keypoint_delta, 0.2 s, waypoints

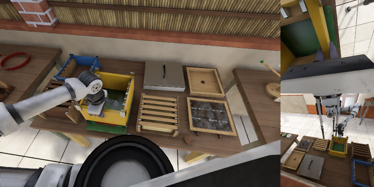R -182 552 275, -4 100 -2, -14 -3 -99, 16. Base. Head -15 55. Camera 709, 0 81 58, 100 0 0

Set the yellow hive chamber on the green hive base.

R496504490505498500511502532 B500500500
